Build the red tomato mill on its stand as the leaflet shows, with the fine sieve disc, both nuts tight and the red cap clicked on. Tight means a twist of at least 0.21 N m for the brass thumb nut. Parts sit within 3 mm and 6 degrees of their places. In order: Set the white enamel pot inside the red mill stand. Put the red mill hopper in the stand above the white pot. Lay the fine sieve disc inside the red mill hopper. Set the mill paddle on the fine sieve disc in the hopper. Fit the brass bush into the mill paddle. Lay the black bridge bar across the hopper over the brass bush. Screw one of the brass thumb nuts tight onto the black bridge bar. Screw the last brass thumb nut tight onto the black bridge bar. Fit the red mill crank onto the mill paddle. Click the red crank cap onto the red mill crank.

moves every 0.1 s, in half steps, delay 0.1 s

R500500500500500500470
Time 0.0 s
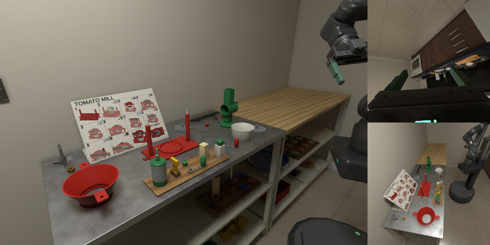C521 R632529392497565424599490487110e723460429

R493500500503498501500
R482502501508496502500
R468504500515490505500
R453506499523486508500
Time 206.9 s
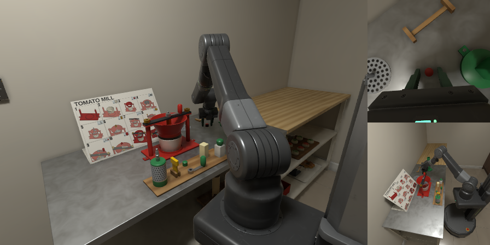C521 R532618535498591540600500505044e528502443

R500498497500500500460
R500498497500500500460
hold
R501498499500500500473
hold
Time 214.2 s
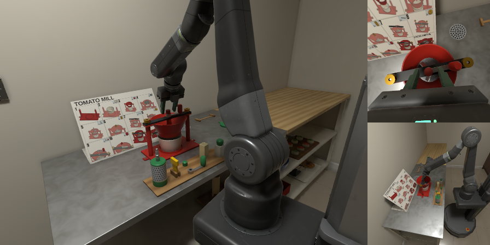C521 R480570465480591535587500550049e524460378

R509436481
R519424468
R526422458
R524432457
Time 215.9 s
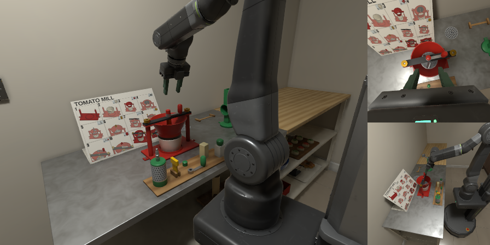C521 R486545454480591535587500550049e539456359

done
